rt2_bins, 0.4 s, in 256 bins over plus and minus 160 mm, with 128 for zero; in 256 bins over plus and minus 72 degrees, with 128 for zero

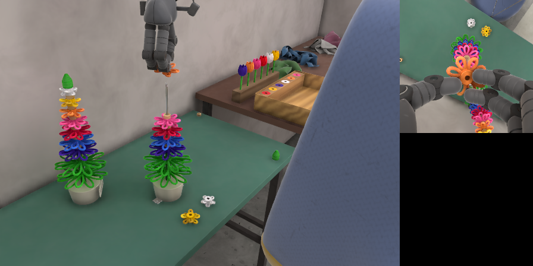R 578 94 390, -1 0 -100, -62 78 0, 8, tips 0 -18 159, 15 17 161, -15 8 159. Camera -119 553 674, 67 -56 -49, -63 -78 3

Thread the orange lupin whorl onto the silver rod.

0 128 129 118 128 128 128 255 128 128 128 128 128 128 128 128 128
